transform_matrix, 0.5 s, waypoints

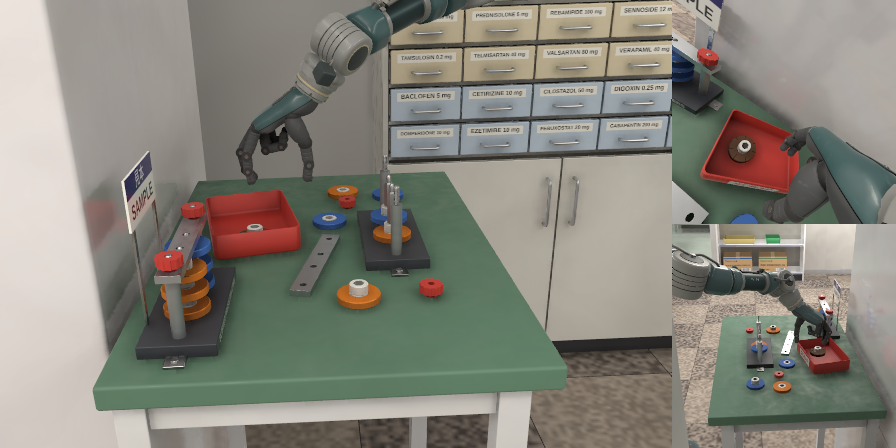R 668 -71 92, -1 0 -100, 100 6 -1, 73, tips 15 3 124, 24 90 125, 6 91 125, -10 40 63, -21 38 57. Camera 451 921 406, 12 -92 -37, -99 -12 -3
matrix: -0.059 0.998 -0.009 0.668 0.998 0.059 -0.004 -0.071 -0.003 -0.009 -1.000 0.092; gripper: 0.073; thumb: 0.015 0.003 0.124; index: 0.024 0.090 0.125; middle: 0.006 0.091 0.125; ring: -0.010 0.040 0.063; little: -0.021 0.038 0.057

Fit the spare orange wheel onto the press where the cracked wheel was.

matrix: -0.490 0.871 -0.017 0.597 0.872 0.490 -0.003 -0.208 0.006 -0.016 -1.000 0.054; thumb: 0.015 0.002 0.124; index: 0.024 0.091 0.125; ring: -0.010 0.040 0.066; little: -0.021 0.039 0.060
